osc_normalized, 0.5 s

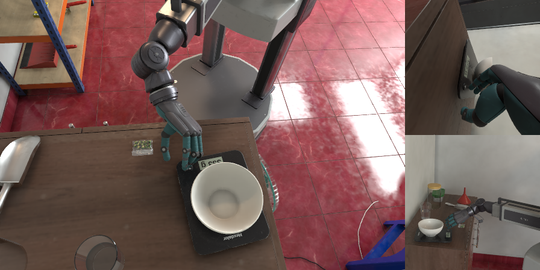R 645 278 43, 67 28 -69, -29 95 10, 40, tips 15 20 122, 21 75 123, 4 75 123, -13 75 120, -28 77 107. Camera 852 459 636, -43 -26 -86, -62 79 7

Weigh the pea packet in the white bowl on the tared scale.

[0.002, 0.000, -0.076, 0.000, 0.000, 0.000, 0.14, 0.000, 0.000, 0.000, 0.000, 0.000, 0.000, 0.000, 0.000, 0.000, 0.000, 0.000, 0.000, 0.000, 0.000, 0.000]
